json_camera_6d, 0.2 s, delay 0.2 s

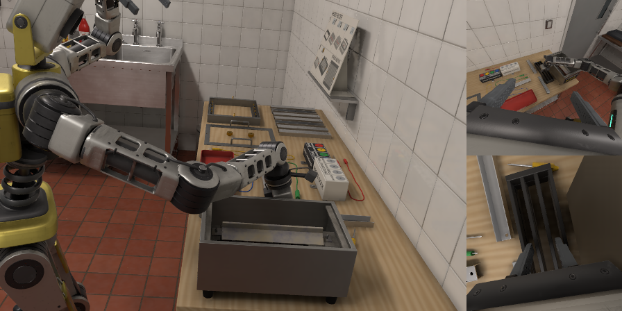R 150 180 1163, 26 89 39, 1 40 -92, 44. L -224 -407 1185, 67 73 -14, -58 39 -71, 110. Base. Camera 657, 8 -91 -40
{"right": {"position": [0.150, 0.180, 1.163], "rotation": [0.966, -0.243, -0.090, 0.014, 0.396, -0.918], "gripper": 0.044}, "left": {"position": [-0.224, -0.407, 1.185], "rotation": [0.464, -0.560, -0.686, -0.580, 0.393, -0.713], "gripper": 0.110}, "base": [0.000, 0.000, 0.000]}

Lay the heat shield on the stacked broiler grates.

{"right": {"position": [0.155, 0.097, 1.122], "rotation": [0.966, -0.243, -0.090, 0.014, 0.396, -0.918], "gripper": 0.044}, "left": {"position": [-0.225, -0.407, 1.185], "rotation": [0.464, -0.560, -0.686, -0.580, 0.393, -0.713], "gripper": 0.110}, "base": [0.000, 0.000, 0.000]}
